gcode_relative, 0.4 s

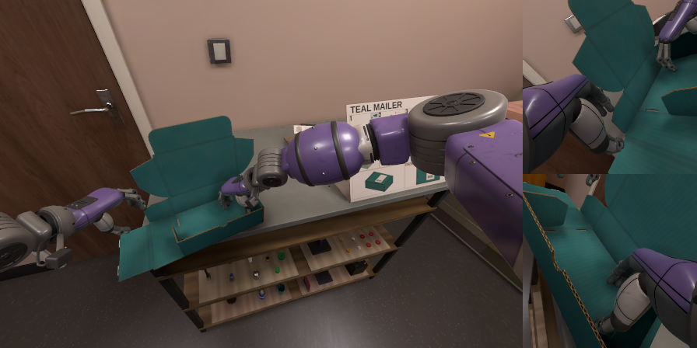R 553 -40 857, 1 1 -100, 70 71 1, 62, tips 14 7 124, 20 82 126, 4 85 125, -13 86 122. L 542 218 918, 30 -17 -94, -82 46 -35, 47, tips 15 -16 124, 21 -78 126, 4 -78 125, -12 -78 122. Base. Head -14 40. Camera 171 -21 1312, 74 -19 -64, -25 -97 0

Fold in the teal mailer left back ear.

T1 G91 G1 X0.0 Y0.0 Z0.0 A0.0 B0.0 C0.0 S61.2
T2 G91 G1 X31.2 Y-7.6 Z-37.9 A0.1 B0.0 C5.5 S46.5
